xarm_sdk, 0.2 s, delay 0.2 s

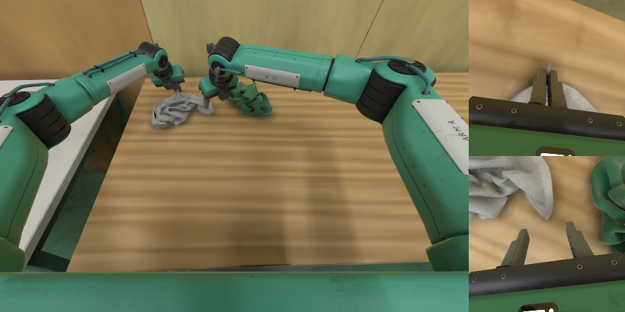R 723 69 886, 35 22 -91, 55 -84 1, 55. L 875 234 830, 47 -11 -87, 7 -98 16, 4. Base. Head 0 52. Camera 132 1 1335, 61 0 -79, 0 -100 0
right.set_servo_cartesian([723.1, 69.3, 885.9, 179.6, -24.6, 33.3])
right.set_gripper_position(426)
left.set_servo_cartesian([875.1, 234.0, 830.4, 169.3, -27.1, 9.1])
left.set_gripper_position(34)
base.move(0.0, 0.0, 0.0)
head.move(-0.1, 52.0)

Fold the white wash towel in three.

right.set_servo_cartesian([746.4, 90.4, 839.5, 179.5, -24.9, 33.3])
left.set_servo_cartesian([870.9, 235.9, 846.0, 157.5, -25.4, 7.5])
left.set_gripper_position(0)
head.move(-0.2, 52.0)
